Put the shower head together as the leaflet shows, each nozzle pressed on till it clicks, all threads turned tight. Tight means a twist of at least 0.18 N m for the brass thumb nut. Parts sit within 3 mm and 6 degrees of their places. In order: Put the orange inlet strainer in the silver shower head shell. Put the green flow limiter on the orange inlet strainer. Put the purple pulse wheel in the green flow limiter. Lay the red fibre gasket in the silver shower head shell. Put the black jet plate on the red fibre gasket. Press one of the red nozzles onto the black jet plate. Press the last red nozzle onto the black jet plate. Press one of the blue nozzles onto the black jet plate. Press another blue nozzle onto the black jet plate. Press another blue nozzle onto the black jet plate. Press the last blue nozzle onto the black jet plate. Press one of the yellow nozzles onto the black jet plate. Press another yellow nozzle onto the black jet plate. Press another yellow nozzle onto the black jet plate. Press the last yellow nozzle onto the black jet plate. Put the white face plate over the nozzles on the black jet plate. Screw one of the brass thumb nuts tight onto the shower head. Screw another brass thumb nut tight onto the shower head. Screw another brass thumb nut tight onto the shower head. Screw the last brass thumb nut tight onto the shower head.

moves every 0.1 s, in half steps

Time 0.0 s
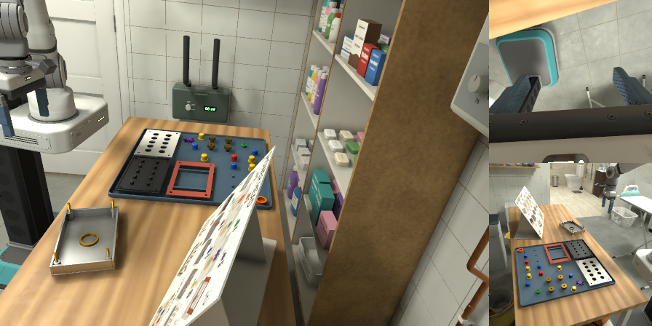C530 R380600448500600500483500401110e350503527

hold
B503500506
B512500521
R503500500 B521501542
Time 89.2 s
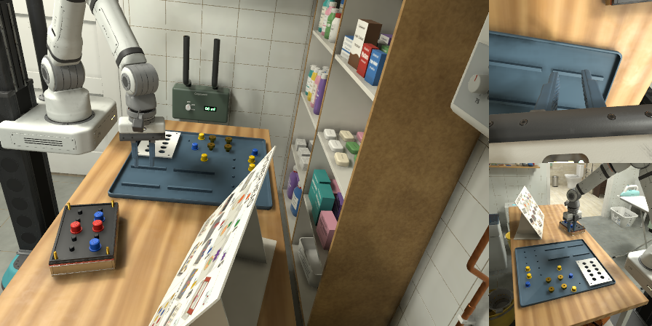C530 R446628461500600499403500475029e393514514

R529510605
R529510605
R528510603
R530512602
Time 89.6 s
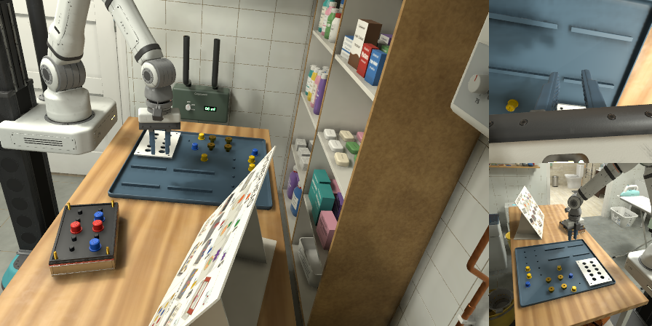C530 R452630483500600499403500475029e394511524

R530514602
R533516603
R534516602
R534516602
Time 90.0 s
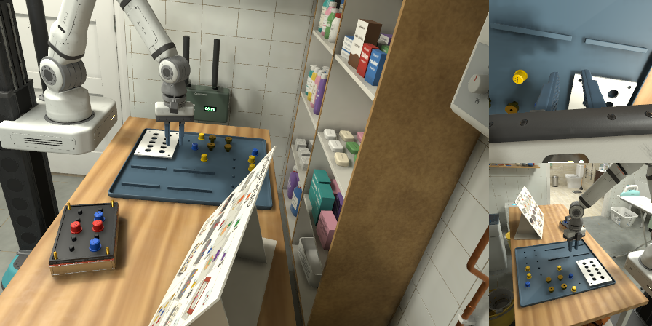C530 R459634505500600499403500475029e397510533

R535518600
R536520597
R537522591
R539522574
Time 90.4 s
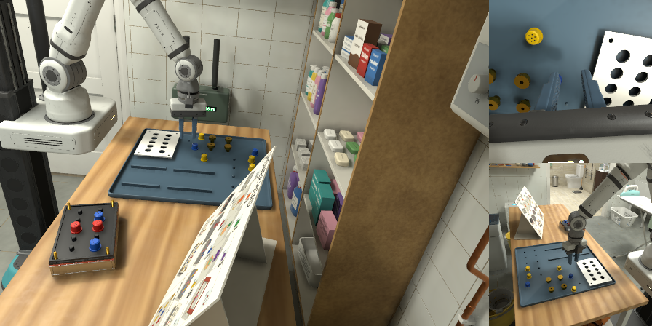C530 R466638526500600499403500475029e403512540

R535522554
R521514529
R508504509
R500498500502500499500
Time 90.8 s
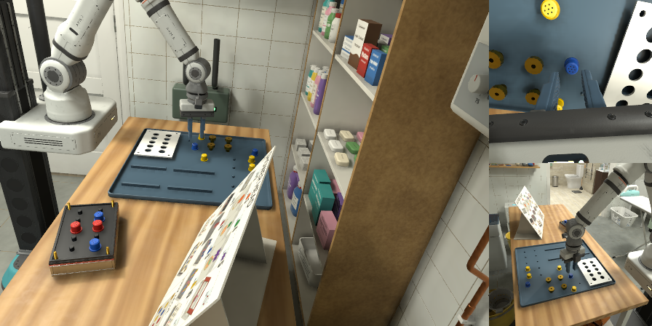C530 R471641534500600499403500475029e408514543

R499500498
hold
R500504500
R500522500
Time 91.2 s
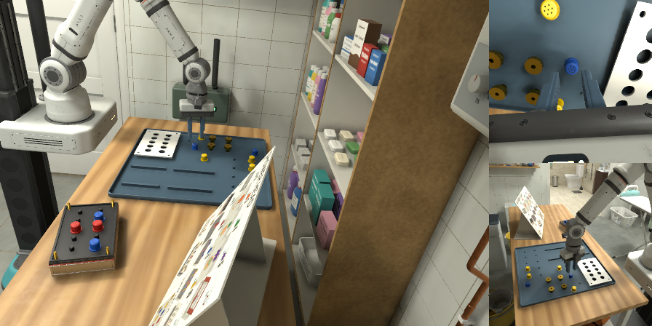C530 R471641533501600500403500475029e408514543

R497542499
R499546498
R500536500
R498522501
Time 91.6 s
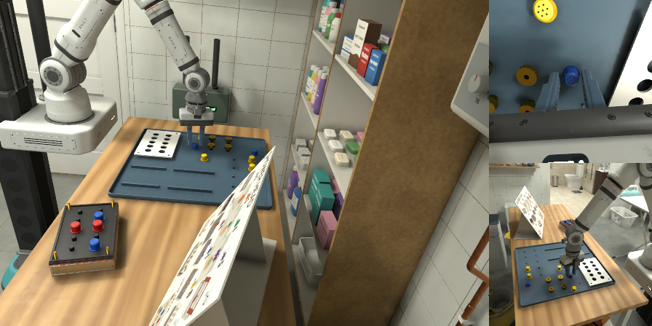C530 R471649533500600500403500475029e413518542

R498514501
R500506500
hold
hold
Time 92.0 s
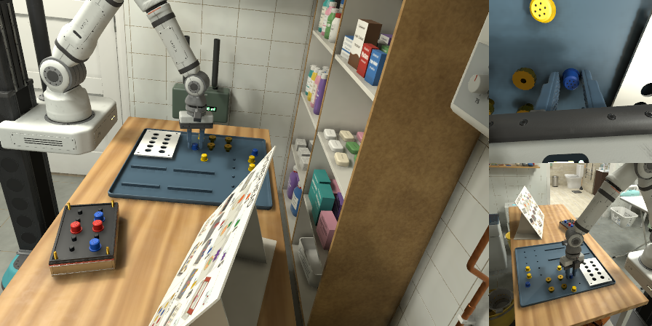C530 R471651533501600500403500475029e415519542

hold
R500500500500500500481
hold
hold
hold
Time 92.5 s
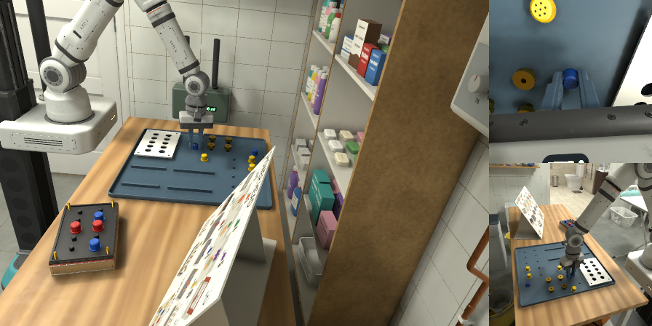C530 R471651533500600500403500475019e415519542

hold
hold
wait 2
R493472488
R483446470
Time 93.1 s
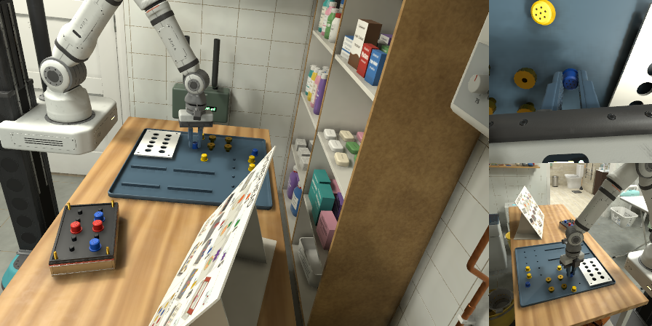C530 R470648532501600500403501475019e413518542

R469440444
R460454421
R455466408
R452474406
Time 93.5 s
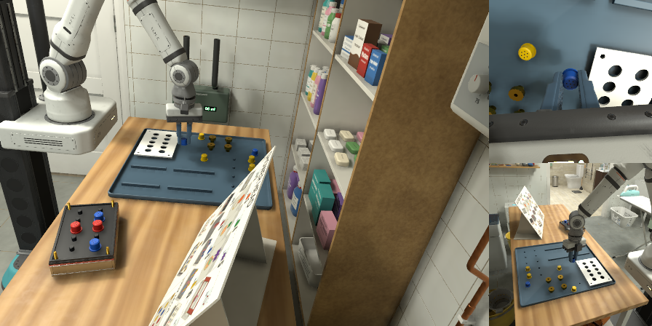C530 R462639515501600500403501475019e402512536

R451478404
R452482403
R451484404
R451486404
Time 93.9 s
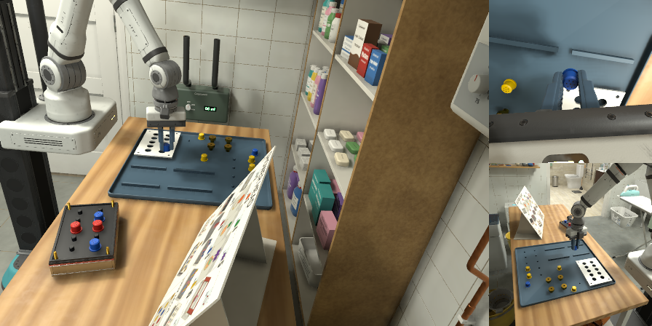C530 R451635495501600500403501475019e395510529

R451486401
R451488401
R451490404
R451492404
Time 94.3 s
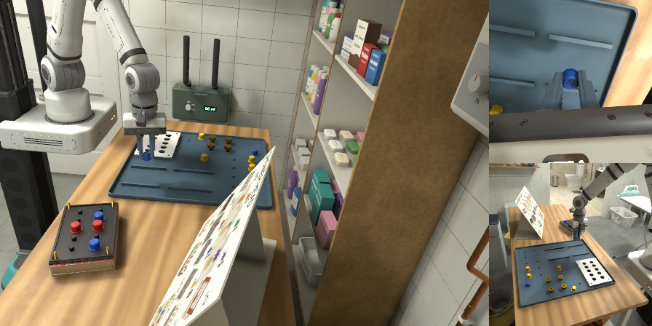C530 R441632474501600500403501475019e390511521

R451494404
R451494401
R451494401
R451496404
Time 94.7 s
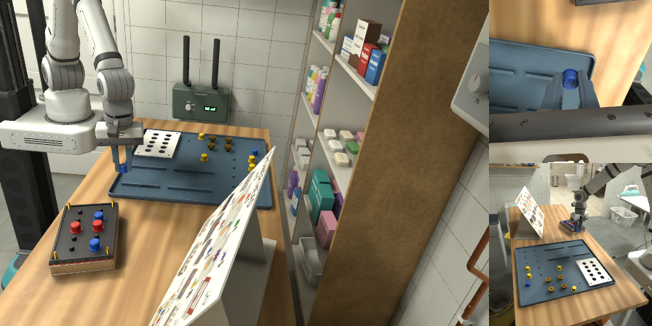C530 R431631453501600500403501475019e387513512

R451498404
R452498403
R452500403
R454504409
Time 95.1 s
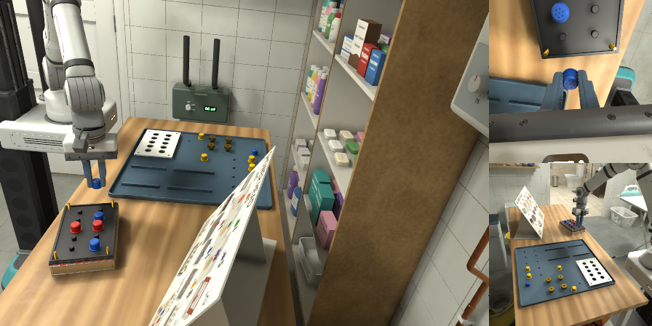C530 R421631433501600500403501475019e384518501

R459508422
R469510437
R483508466
R494504490
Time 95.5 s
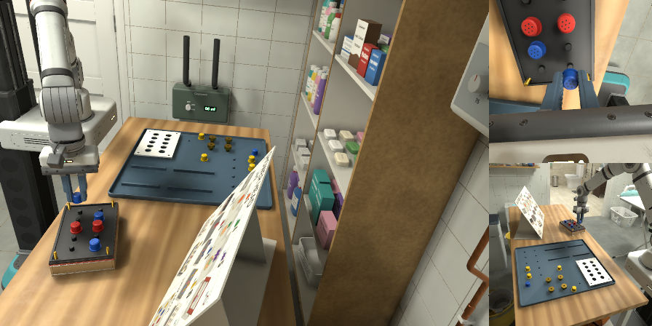C530 R415633422501600500403501475019e382523493

hold
hold
R502514499
R503526501
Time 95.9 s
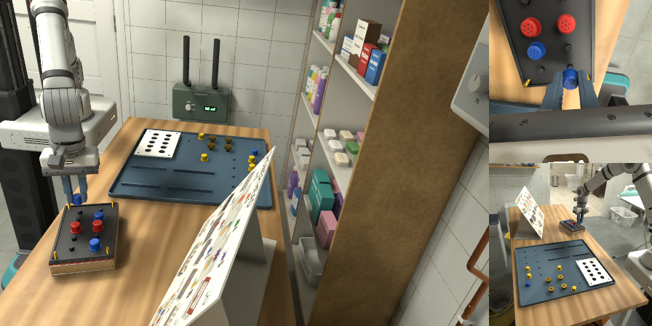C530 R415635422501600500403500475019e382523492

R503530501
R500526500
R500520500
R500520500
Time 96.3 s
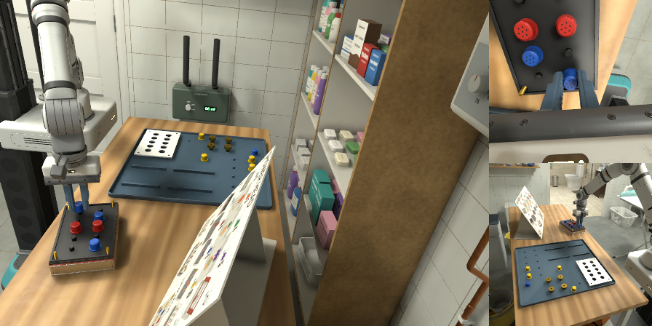C530 R415640422501600500403500475019e384525490

R500522500
R499528503
R500532500
R501532502
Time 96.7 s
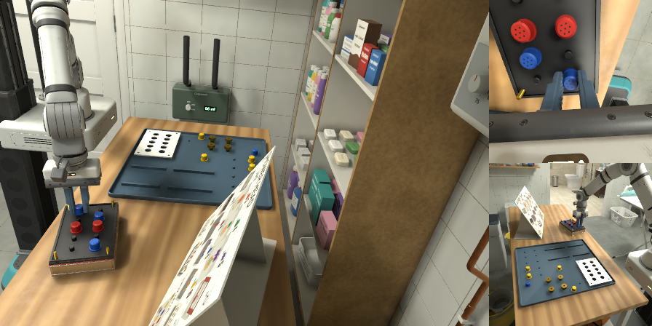C530 R415642422501600499403501475019e384526489

R501534502
R501522502
R501512502
R501502502
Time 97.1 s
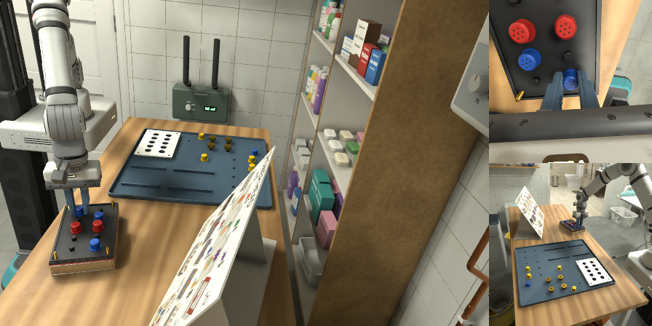C530 R415642422501600499403500475019e384527489

R501500502
hold
R500498500
hold
R500498500500500500510
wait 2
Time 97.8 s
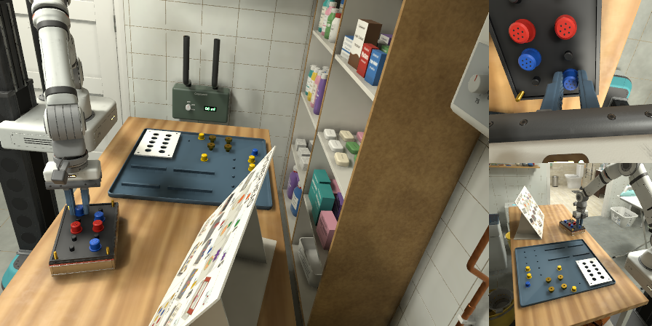C530 R415642422501600499403500475022e384526489

hold
R500500500
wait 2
R499468503
R501438511
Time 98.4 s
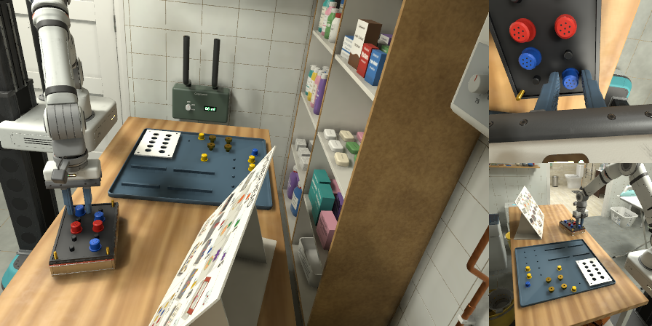C530 R415640422501600499403500475029e384525490

R520434539
R543454568
R562472582
R568484584
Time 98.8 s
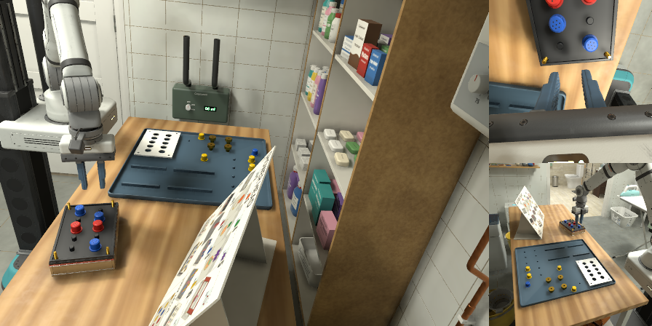C530 R423630434501600499403500475029e384518501

R571492582
R574496582
R575500582
R574502580502500499500
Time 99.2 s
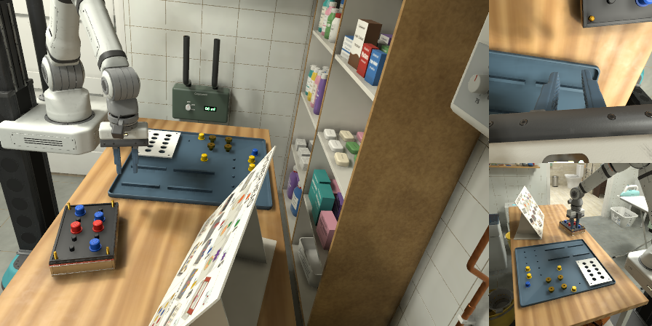C530 R438628452500600499403500476029e390515510

R574502580
R576502579
R576504579
R575506577
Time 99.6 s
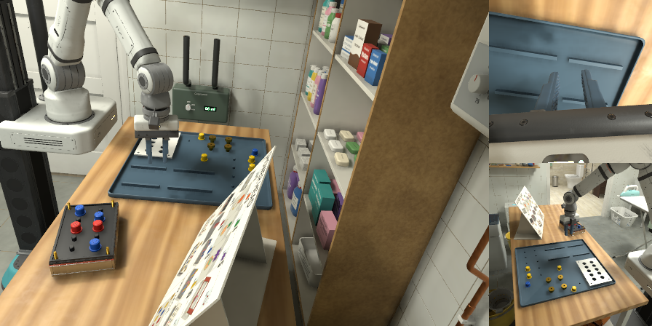C530 R454629469500600499403500475029e397515517

R577506576
R578506578
R578508578
R577508576
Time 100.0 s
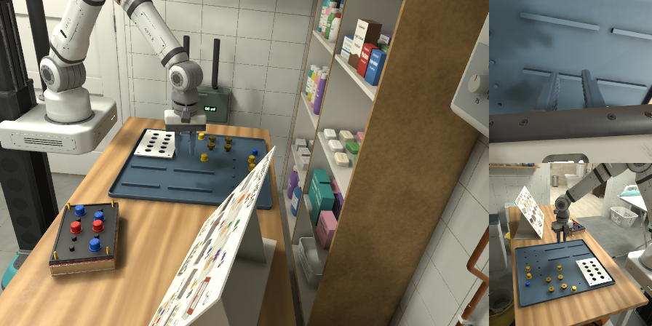C530 R471631485500600499403500475029e405517523

R577508576
R577510576
R579510575
R579510575
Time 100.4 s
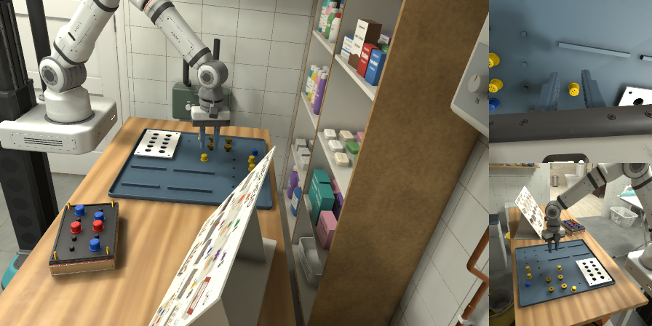C530 R487633501500600500403500475029e415522529

R579512575
R578512573
R580514572
R581514571
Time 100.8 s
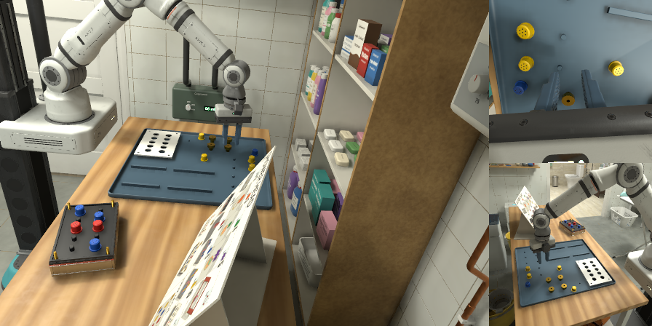C530 R504635517500600500403500475029e425529535

R580516570
R579516563
R570518550
R556518535
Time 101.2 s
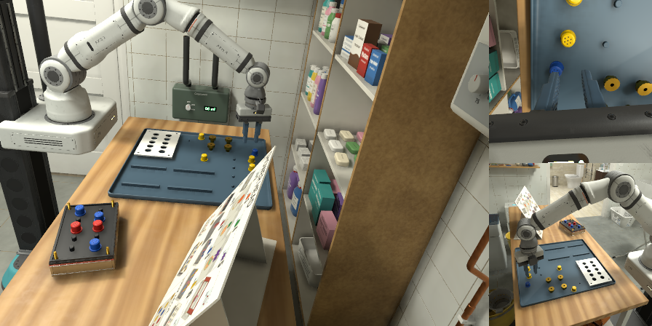C530 R520639530500600500403500475029e436541541

R533510518
hold
R500498500
hold
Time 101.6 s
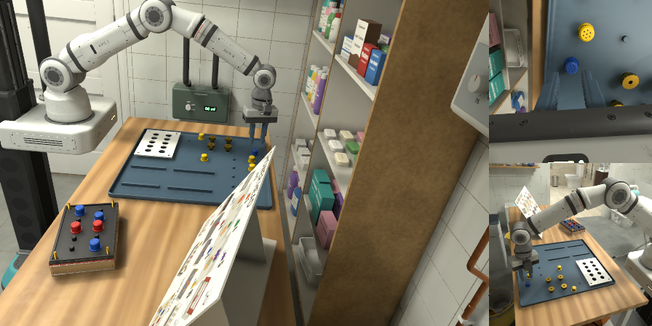C530 R524640533501600500403500475029e439545542

R500504500
R497524499
R497546499501500502500
R497548499
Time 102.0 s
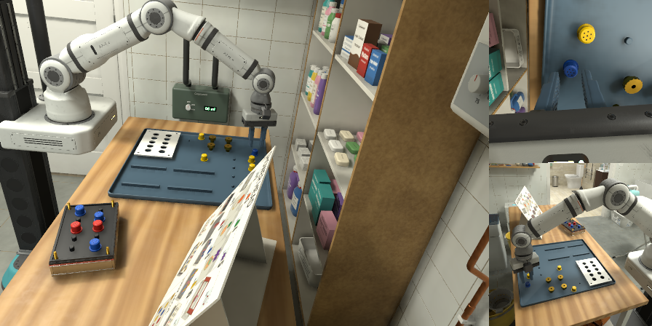C530 R524645533500600500403500475029e440547542

R499536498
R497522499
R500514500
hold
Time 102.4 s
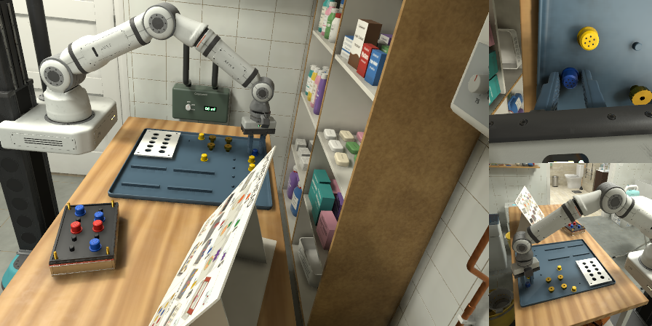C530 R524651532500600500403500475029e442549541

R500502500
hold
hold
R500500500500500500481
hold
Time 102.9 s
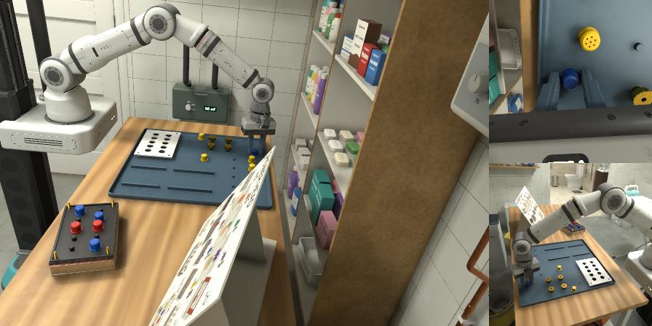C530 R524651532500600500403500475029e442550541

hold
hold
hold
hold
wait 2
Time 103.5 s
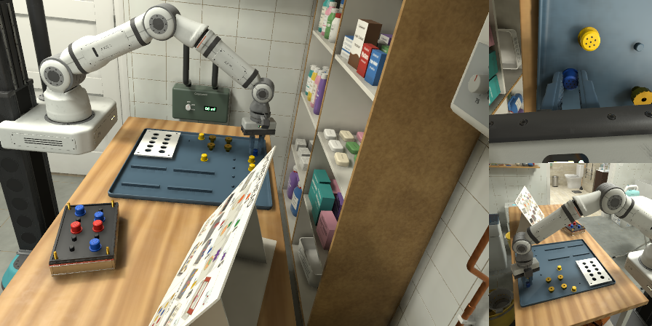C530 R524651533500600500403500475019e442550541

R488470486
R473442469
R454432443
R442448425
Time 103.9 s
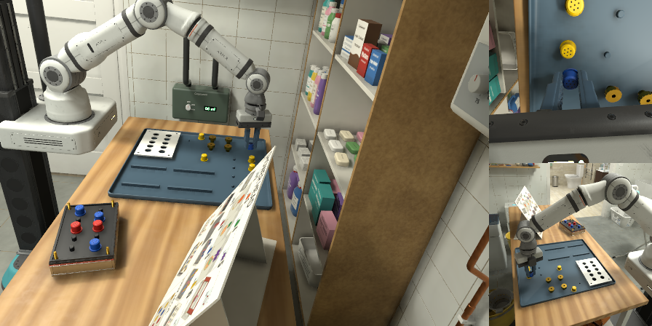C530 R517641524500600500403500475019e437542538

R434462415
R431468413
R431474413
R431478410
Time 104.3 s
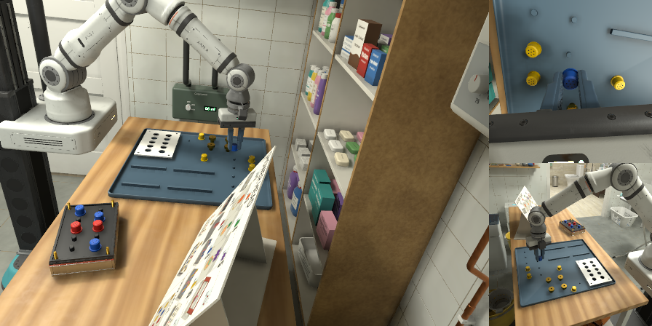C530 R503635506500600501403500475019e426532530

R431484410
R429484409
R429486409
R429488409
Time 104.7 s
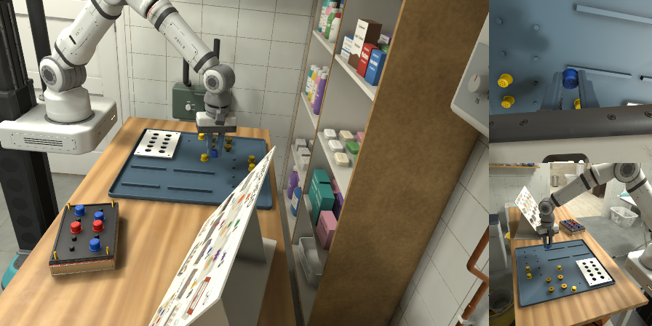C530 R488632486500600501403500475019e417526522

R430492411
R430492411
R429492409
R430494408
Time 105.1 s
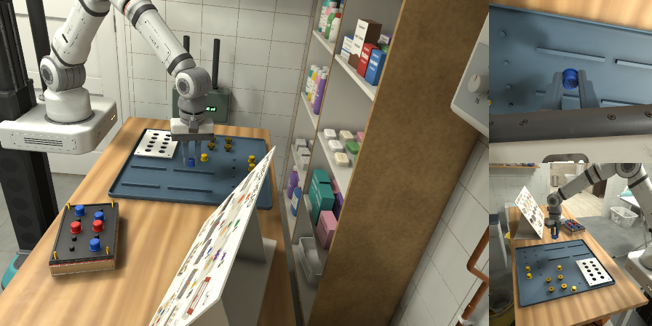C530 R473630467500600501403500475019e409523514

R429496409
R430496411
R429498409
R429500409
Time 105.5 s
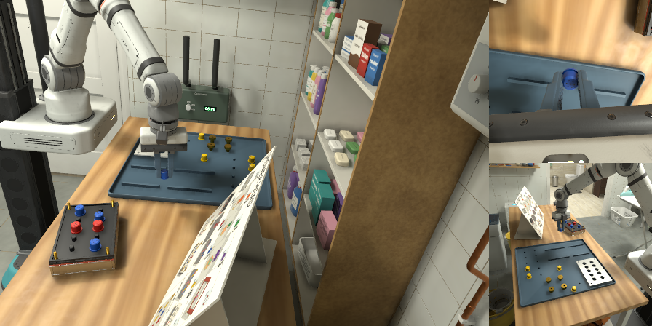C530 R458630448500600501403500475019e403524506

R430500408
R430498411
R429500409
R429502409
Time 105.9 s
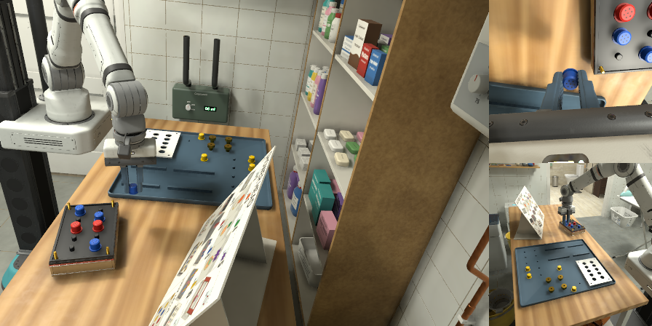C530 R443630429500600501403500475019e396526496

R430504408
R431504410
R430506411
R432508415
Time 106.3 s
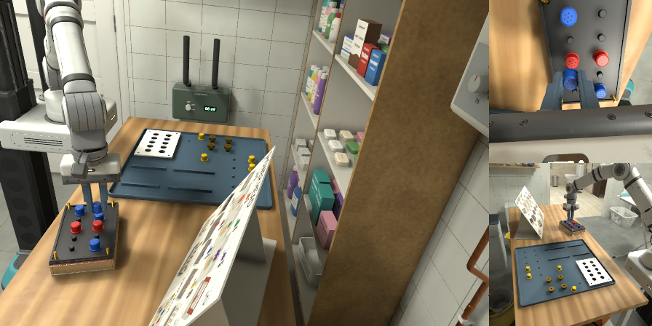C530 R429631410500600501403500475019e391532486

R443512427
R456514442
R475510468
hold
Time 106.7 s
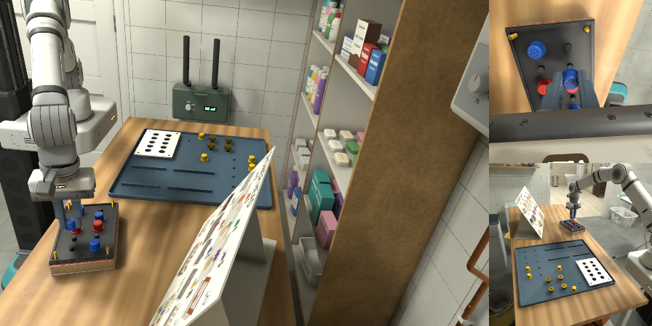C530 R421633400500600501403500475019e387539478

R500498500
hold
R500502500
R501512502
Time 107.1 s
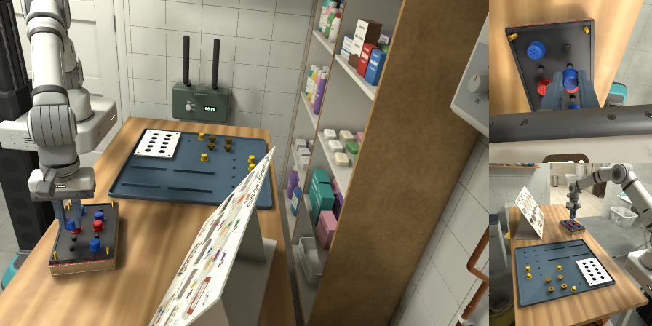C530 R421633400500600500403500475019e387538478

R503524501
R503528501
R501526502
R500522500
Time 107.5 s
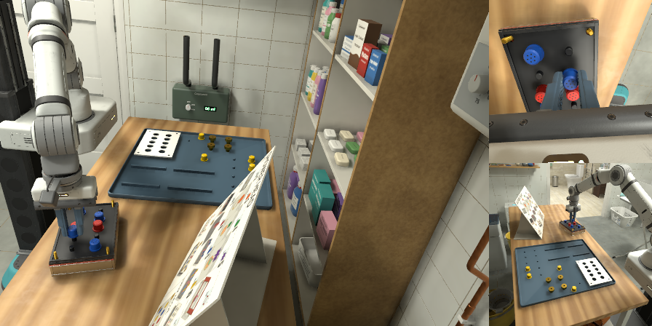C530 R421639400500600500403500475019e388540477

R500520500
R500522500
R500528500
R500532500
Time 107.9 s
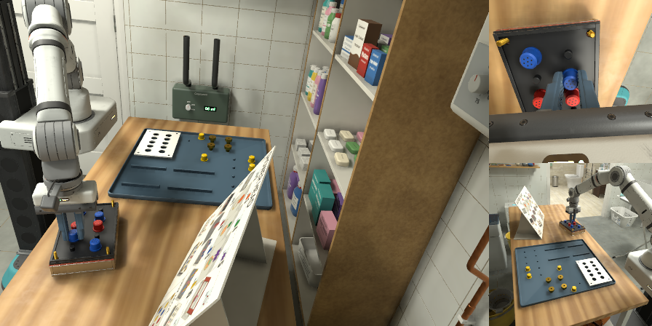C530 R421641400500600500403500475019e388542476

R500534500
hold
hold
R500512500
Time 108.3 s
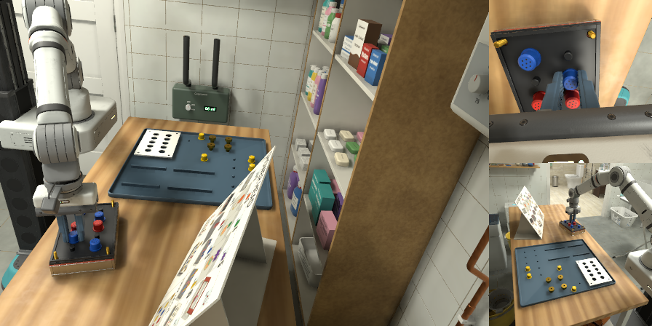C530 R421642400500600500403500475019e388542476

R500502500
R500500500
hold
hold
R501500502501500502510
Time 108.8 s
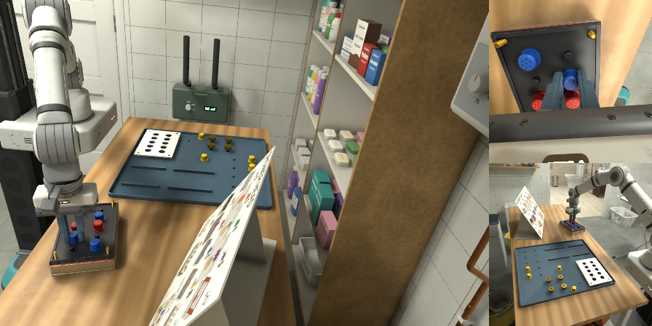C530 R421642400500600500403500475019e388542476

hold
hold
R498500501
hold
